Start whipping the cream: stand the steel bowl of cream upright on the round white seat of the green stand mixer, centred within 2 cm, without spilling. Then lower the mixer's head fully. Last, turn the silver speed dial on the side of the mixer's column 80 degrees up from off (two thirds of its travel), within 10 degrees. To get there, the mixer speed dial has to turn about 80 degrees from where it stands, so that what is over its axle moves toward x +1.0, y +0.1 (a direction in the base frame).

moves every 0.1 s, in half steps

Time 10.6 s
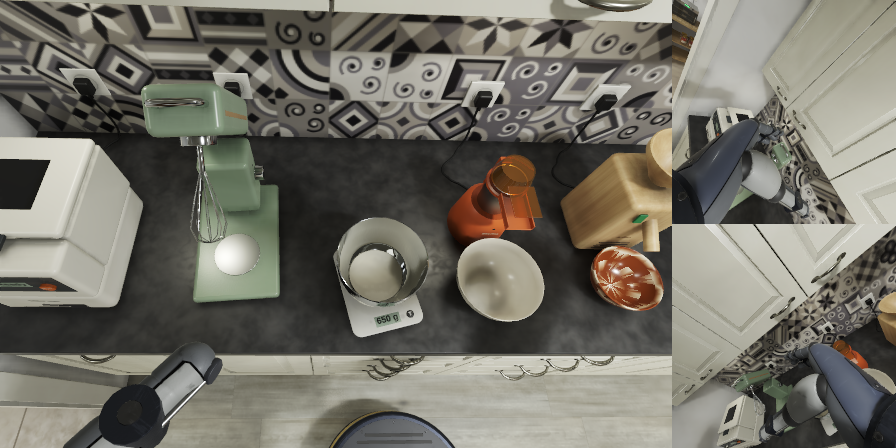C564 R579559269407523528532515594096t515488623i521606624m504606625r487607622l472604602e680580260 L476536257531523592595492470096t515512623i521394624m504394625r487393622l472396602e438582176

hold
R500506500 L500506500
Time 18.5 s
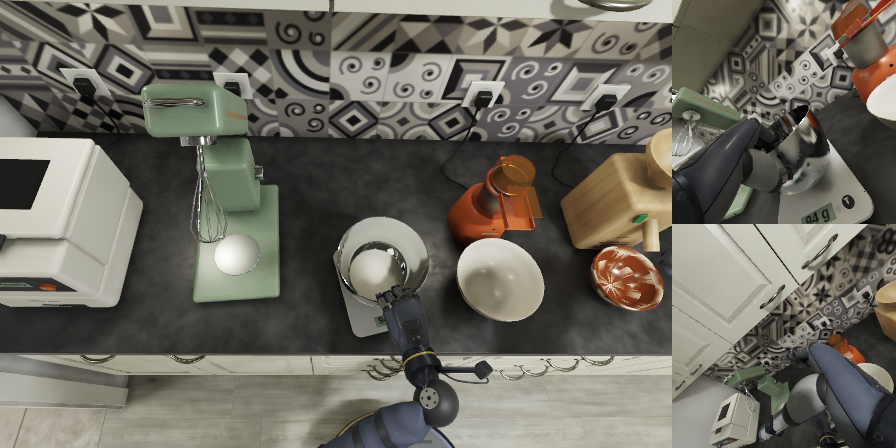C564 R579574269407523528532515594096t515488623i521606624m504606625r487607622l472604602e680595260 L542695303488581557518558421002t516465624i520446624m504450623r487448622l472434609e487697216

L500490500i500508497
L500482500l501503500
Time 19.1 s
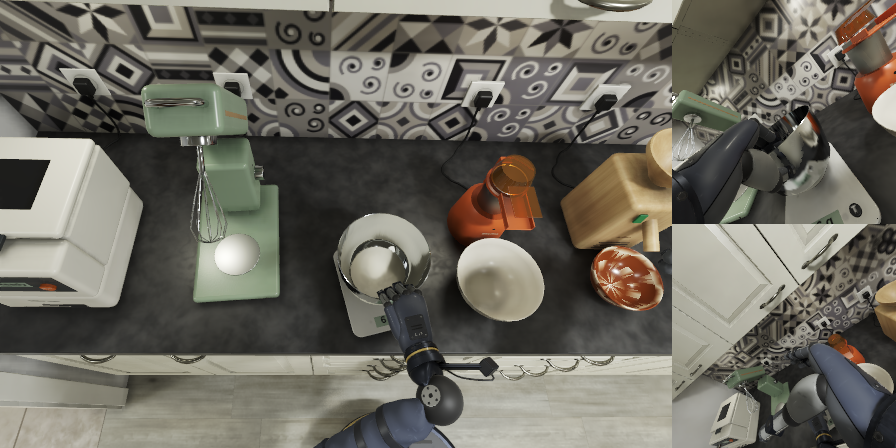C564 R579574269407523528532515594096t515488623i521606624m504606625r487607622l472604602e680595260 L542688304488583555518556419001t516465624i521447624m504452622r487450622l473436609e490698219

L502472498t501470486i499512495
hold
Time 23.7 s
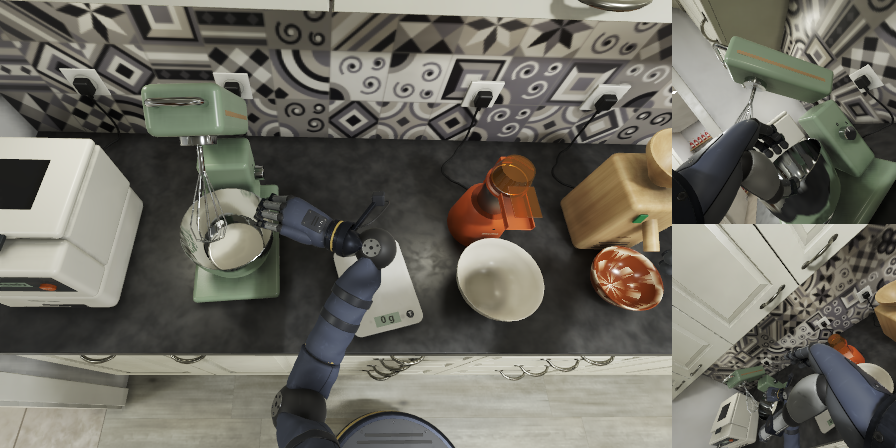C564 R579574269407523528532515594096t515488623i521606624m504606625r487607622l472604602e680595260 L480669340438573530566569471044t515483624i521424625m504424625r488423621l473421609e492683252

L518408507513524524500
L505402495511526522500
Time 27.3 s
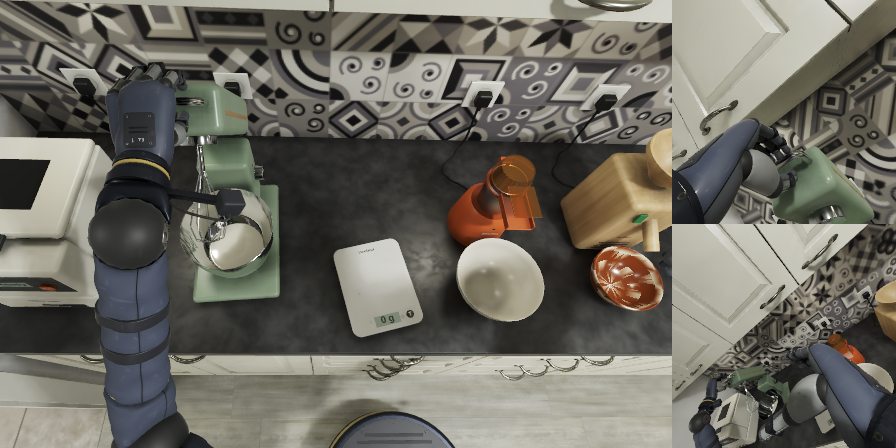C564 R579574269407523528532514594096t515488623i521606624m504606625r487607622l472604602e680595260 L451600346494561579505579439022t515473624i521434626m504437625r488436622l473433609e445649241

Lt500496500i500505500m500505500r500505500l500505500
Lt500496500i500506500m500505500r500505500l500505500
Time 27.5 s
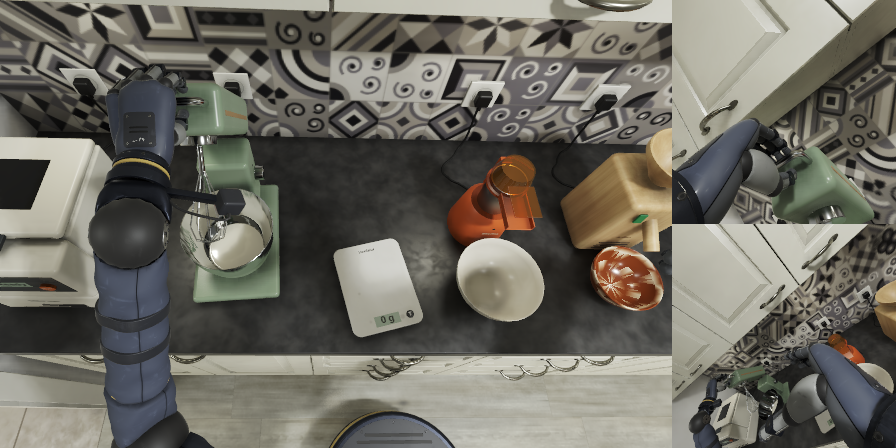C564 R579574269407523528532515594096t515488623i521606624m504606625r487607622l472604602e680595260 L451600346494561579505579439017t515471624i521437626m504440625r488439622l473436609e445649241

Lt500496500i500506500m500505500r500505500l500505500
L500500498t500496500i500506500m500505500r500505500l500505500
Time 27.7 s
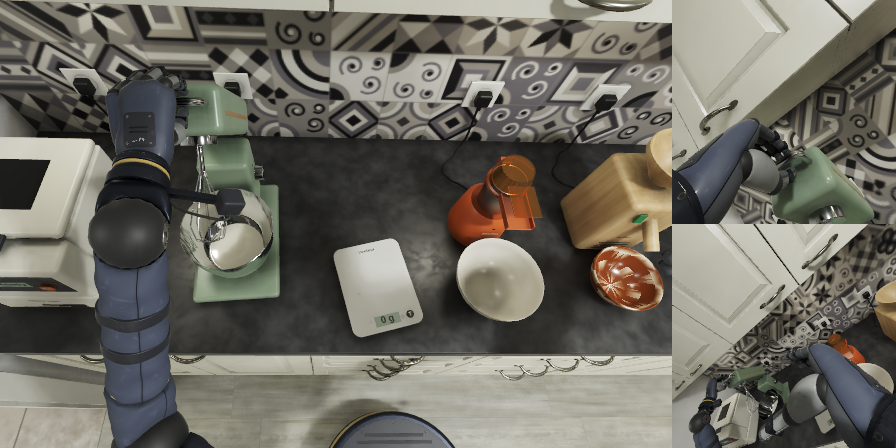C564 R579574269407523528532515594096t515488623i521606624m504606625r487607622l472604602e680595260 L451600346494561579505579439011t516468624i521441626m504444625r488442622l473439609e445649241

Lt499496500i500506500m500505500r500505500l500505500
Lt499496500i500506500m500505500r499500500l500506500
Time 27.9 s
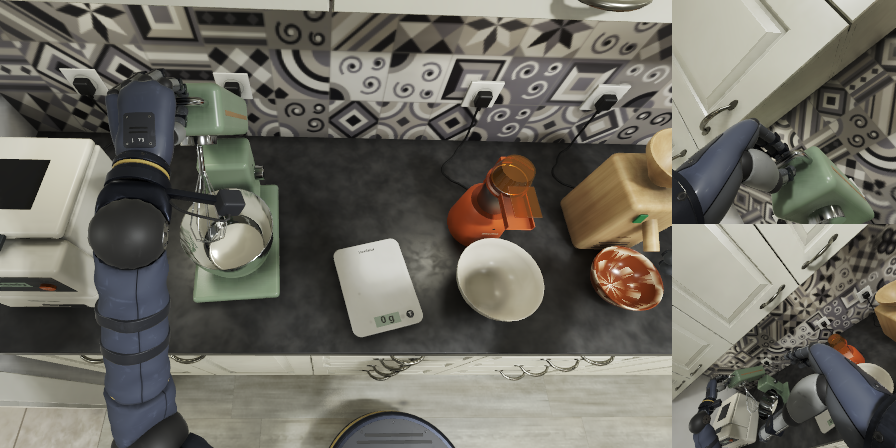C564 R579574269407523528532515594096t515488623i521606624m504606625r487607622l472604602e680595260 L451600346494561579505579439006t515466624i521444626m504446626r488444622l473442609e445649240

L500502498t500496500i500506499r500500499l500506500
L501510484t500495500i500502499m500500499r500499499
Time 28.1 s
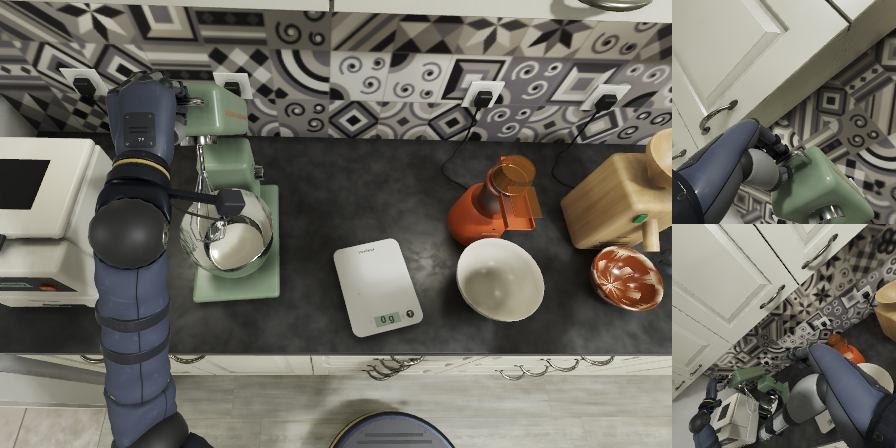C564 R579574269407523528532515594096t515488623i521606624m504606625r487607622l472604602e680595260 L451601346494561579505579439002t515464624i521445626m504448626r487443622l472446610e445649240

L502520469t500495500i500501499
L503532454502500500500t500495500l500500499
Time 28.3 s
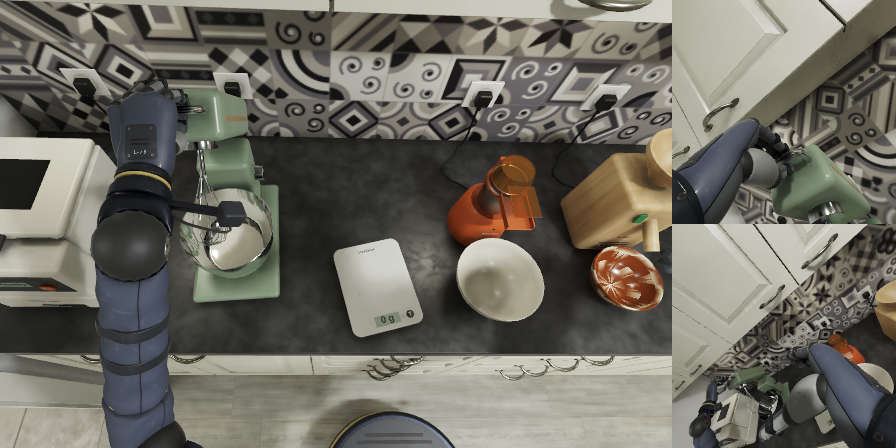C564 R579574269407523528532515594096t515488623i521606624m504606625r487607622l472604602e680595260 L451603343494561579505579439001t515461624i521443626m504445626r487441622l472446610e444651237

L504542442i500503499l501502499
L505554436502500500500t501489496i499510497m500505498r500502499
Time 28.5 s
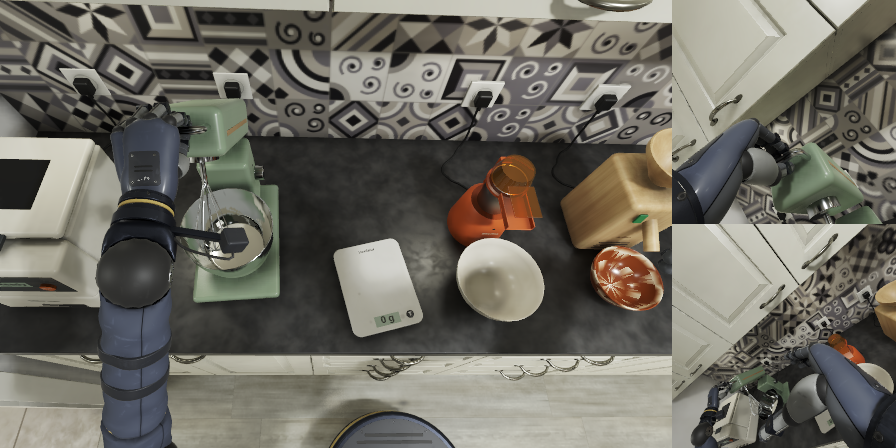C564 R579574269407523528532515594096t515488623i521606624m504606625r487607622l472604602e680595260 L452608336494560580505580440001t515460625i521443626m504445626r487441622l472446609e443655231

L506560438504500499500t503478490i499516494m500508496r501504499
L504564442504500499500t504470484i499520491m500511495r501505498
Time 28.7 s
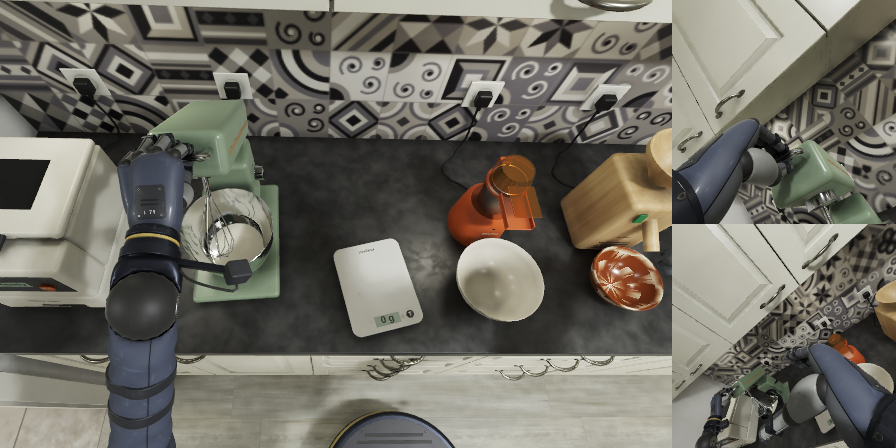C564 R579574269407523528532515594096t515488623i521606624m504606625r487607622l472604602e680595260 L452615330494558581505581442000t515458624i521445626m504447625r488442622l471447609e444661223

L505566444504500499500m501509496
L506568448i500519491r500504498l502502499
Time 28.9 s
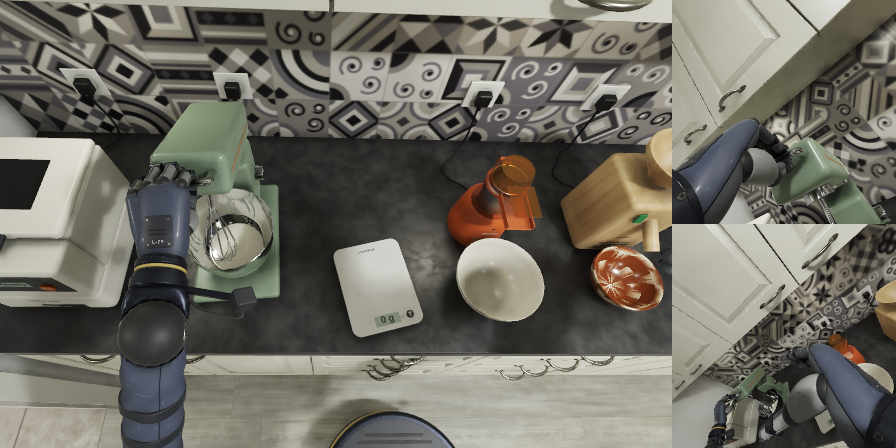C564 R579574269407523528532515594096t515488623i521606624m504606625r487607622l472604602e680595260 L453622324493557582504582443000t515457623i517446625m504449625r488443621l470446609e447668216

L504570450502500500500i502519492l504503499
L503572454504502499500t504473486r500503499
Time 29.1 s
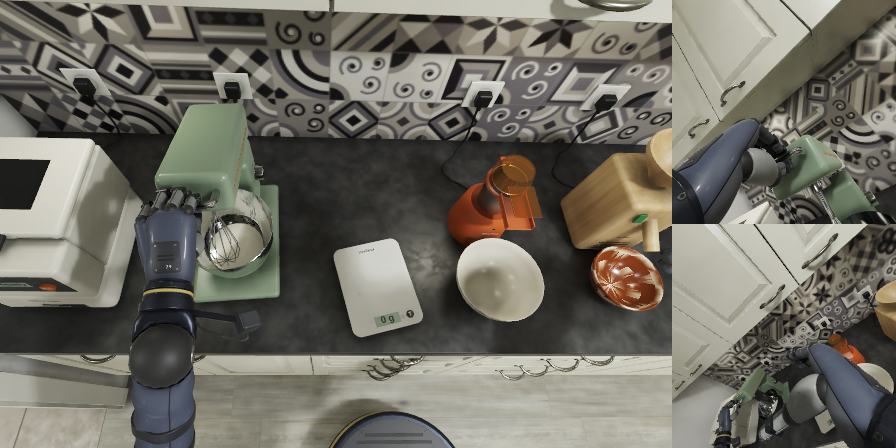C564 R579574269407523528532515594096t515488623i521606624m504606625r487607622l472604602e680595260 L453630319492556582504583444000t515457623i519446625m505449625r488444621l470446609e451675209

L502574459504502497500
L503576465504502497500
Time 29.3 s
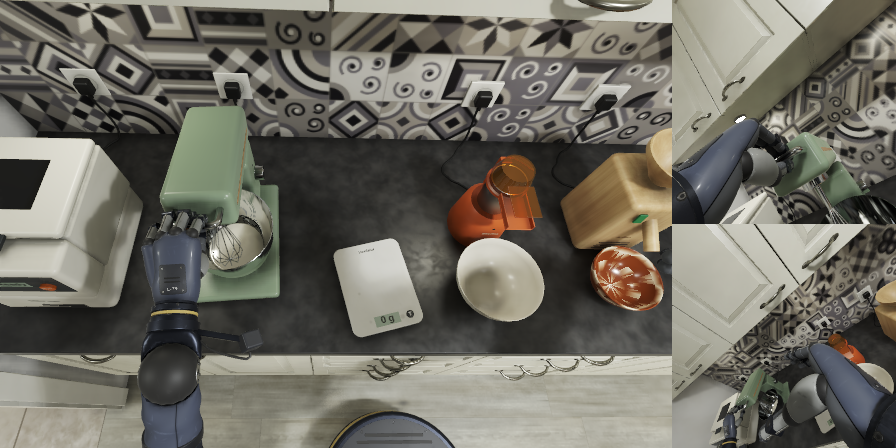C564 R579574269407523528532515594096t515488623i521606624m504606625r487607622l472604602e680595260 L453638316492555583504584445000t517457623i521446625m505450624r488444621l471446609e456680201

L504578469
L505574474502502498500
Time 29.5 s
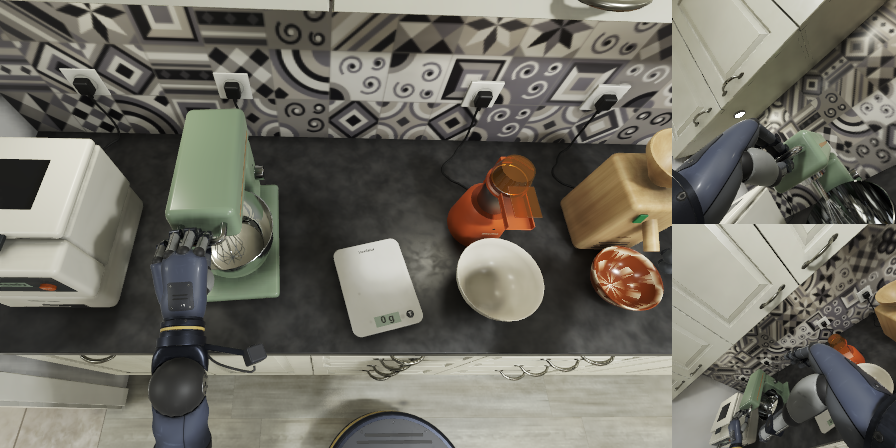C564 R579574269407523528532515594096t515488623i521606624m504606625r487607622l472604602e680595260 L453646313492554584503584446000t517457623i521447625m505450624r488444621l470446609e460683193

L504564481504502497500t501473485i499517492l505503499
L503550485
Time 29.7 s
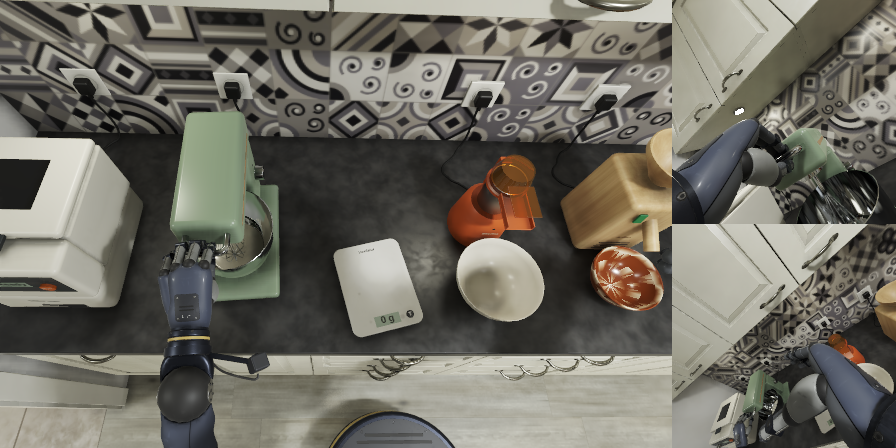C564 R579574269407523528532515594096t515488623i521606624m504606625r487607622l472604602e680595260 L453653311492553585503585447000t516458623i520447625m505450624r488444621l470446609e463684188

L504534491
L503516493
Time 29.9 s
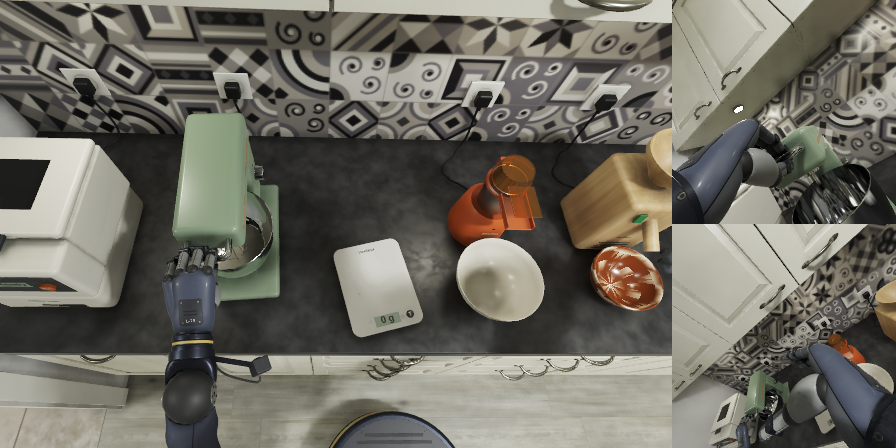C564 R579574269407523528532515594096t515488623i521606624m504606625r487607622l472604602e680595260 L453656311491552585503585448000t516458623i520447625m505450624r488444621l470445609e465685185

Lt501472486i500516493m500504498l507503498
hold
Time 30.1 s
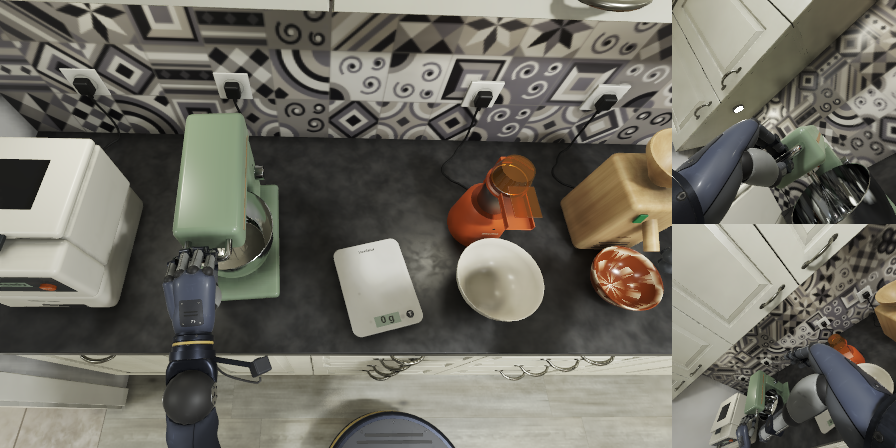C564 R579574269407523528532515594096t515488623i521606624m504606625r487607622l472604602e680595260 L453656311491552585503585448000t516457623i520447625m505450624r488444621l470445609e465684185

hold
L503500495t500473486l508502499
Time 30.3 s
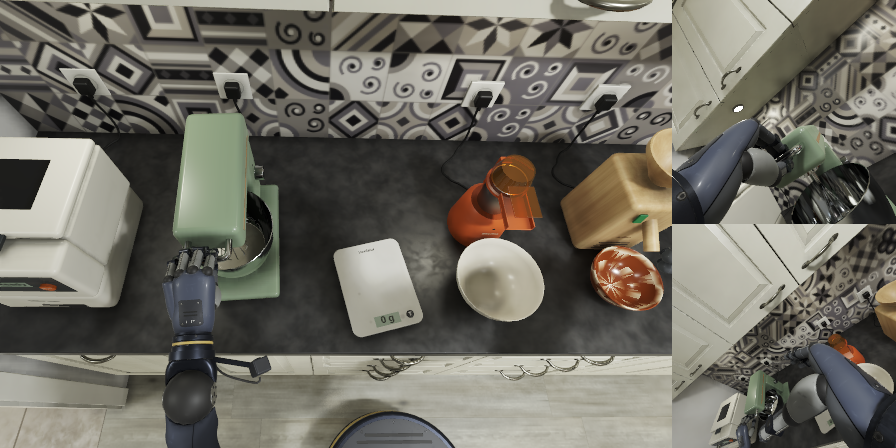C564 R579574269407523528532515594096t515488623i521606624m504606625r487607622l472604602e680595260 L453656311492552585503585448000t516457623i520446625m505450624r488444621l470444609e465684185

L503500495499502496500t500475487l506502499
Lt499488495i500508497m500502499r500501500l502501499
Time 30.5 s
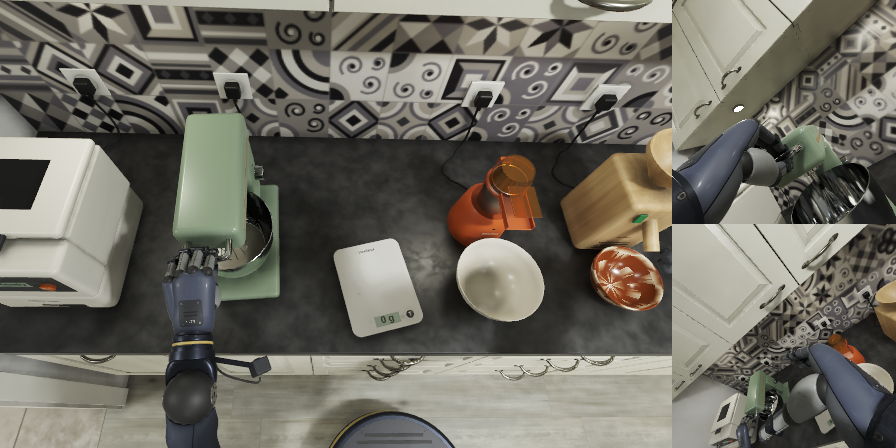C564 R579574269407523528532515594096t515488623i521606624m504606625r487607622l472604602e680595260 L453656311492552585503585448000t516457623i520446625m505450625r488444621l470443609e465684185

L503498493t500501500i500501500m500500499r500500499l500501500
Lt500502500i500499500m500498500r500498500l500499500
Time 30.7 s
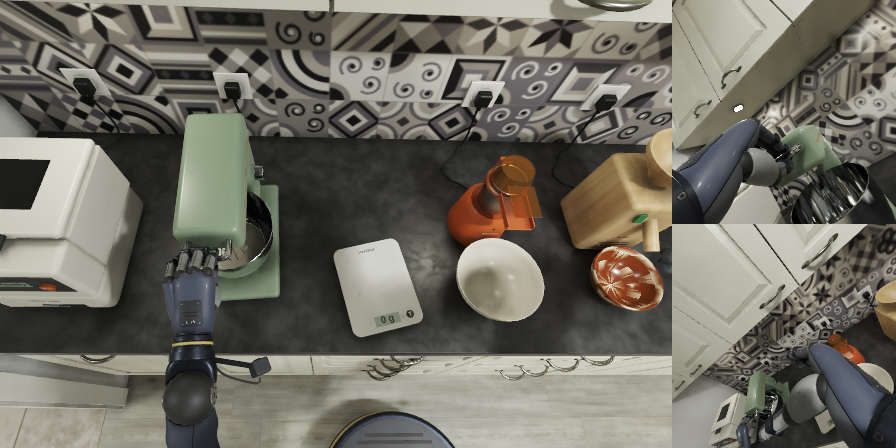C564 R579574269407523528532515594096t515488623i521606624m504606625r487607622l472604602e680595260 L453657310492553585504585447000t516458623i520444626m505448625r487443621l469443609e465684185

Lt500503500i500498499m500498499r500497500l500498500
L503496495t500504500i500498499m500497500r500497500l501496500
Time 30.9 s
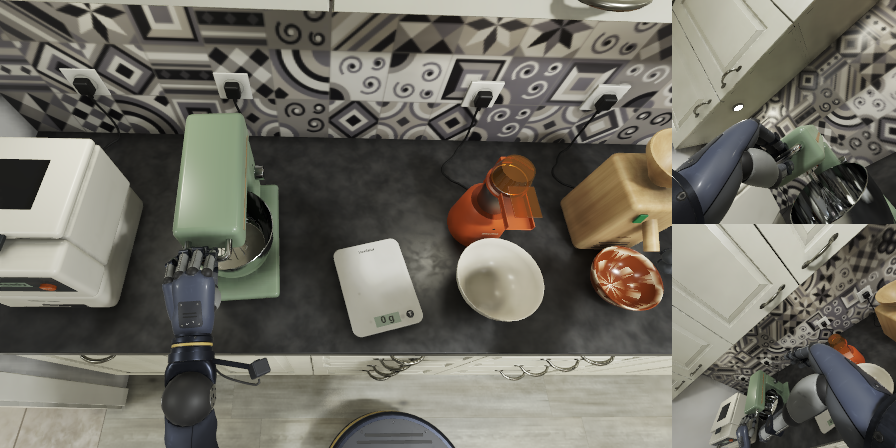C564 R579574269407523528532515594096t515488623i521606624m504606625r487607622l472604602e680595260 L453657310493553585504585447000t516459623i520442626m505446625r487441621l469442609e464684184

Lt500509501i500493500m500490500r500495499l501493500
L503490487t500518501i500486499m500481500r500482500l503483500
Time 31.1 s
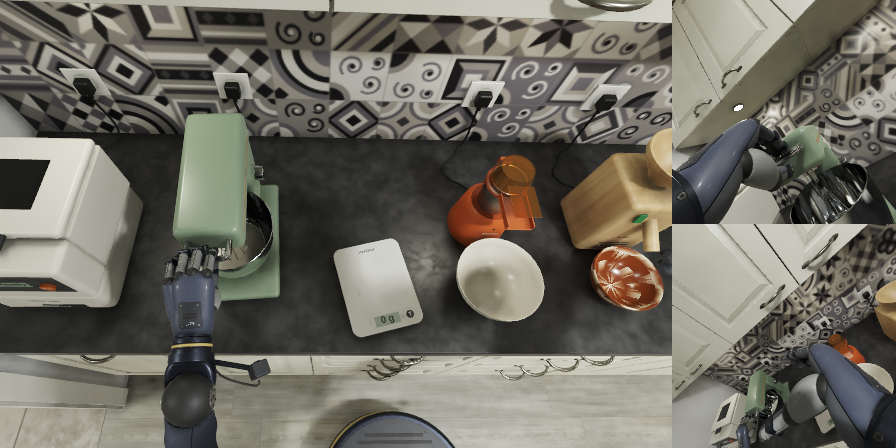C564 R579574269407523528532515594096t515488623i521606624m504606625r487607622l472604602e680595260 L454656309493553585504585447010t516464624i520438626m505440625r487437621l470437609e464684184

L503482473t499525501i500480499m500471498r500474499l503480501
L518474468502500502500t499521500i500481499m499479499r501482500l502482500
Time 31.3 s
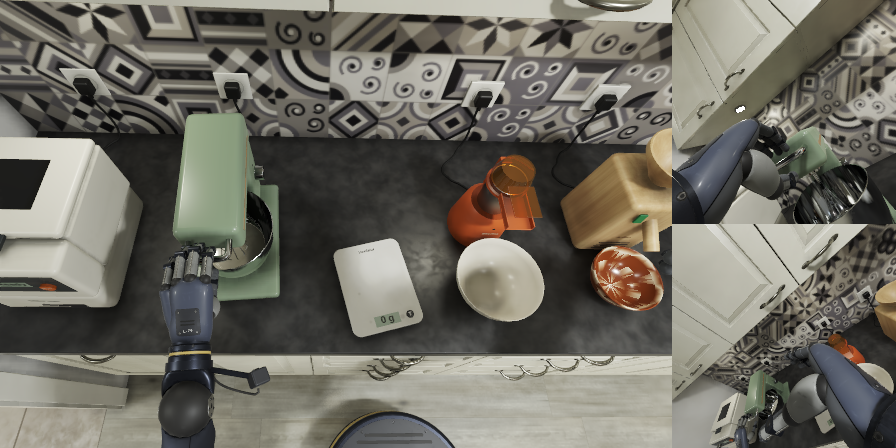C564 R579574269407523528532515594096t515488623i521606624m504606625r487607622l472604602e680595260 L454654306493553585504585447042t515480625i520425625m505421625r487419621l472422610e464683182

L543472469503498504500i501489500m499490500r500493500l502490500
L560478484503496505500m499499501l501495499
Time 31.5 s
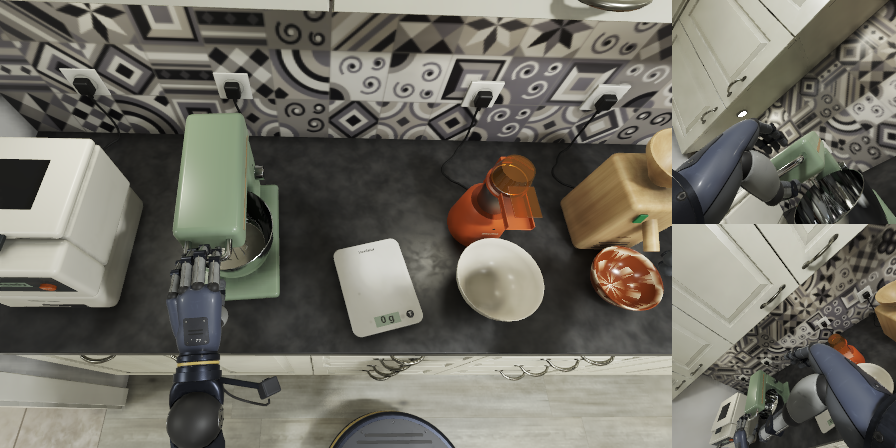C564 R579574268407523528532514594096t515488623i521606624m504606625r487607622l472604602e680595260 L460651303491551585503586449055t515487624i521418625m504416625r488416621l472416610e468686180

L566488503503496505500t500502500m500501501
L551496510503498504500
